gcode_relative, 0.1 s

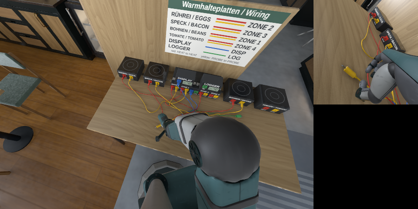R 65 470 831, 10 1 -99, -11 99 0, 13, tips 17 27 107, 17 66 108, 6 44 74. Base. Head 75 62. Camera -43 235 1579, 12 45 -88, 96 -26 0

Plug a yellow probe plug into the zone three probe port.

G91 G1 X-0.4 Y0.3 Z-0.1 A0.2 B-0.3 C0.5 S12.5
